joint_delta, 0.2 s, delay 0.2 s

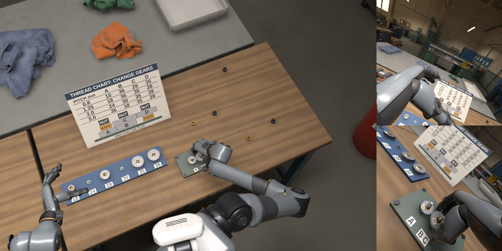R joints -35 53 -4 120 26 -40 29, 385 -421 898, -1 0 -100, 100 -6 -1, 44, tips 17 16 124, 26 77 125, 6 76 124, -14 43 56. L joints 23 61 5 127 -102 58 -103, 486 83 1363, 15 -88 -46, -99 -15 -4, 96, tips 17 13 122, 29 -106 123, 6 -107 125, -18 -107 121. Torso joints 798. Base. Camera -73 108 2581, 32 -32 -89, -69 -72 0

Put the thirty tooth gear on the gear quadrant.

R501497497496496503499494t500502500i500500500m500500500r500500500 B500500500
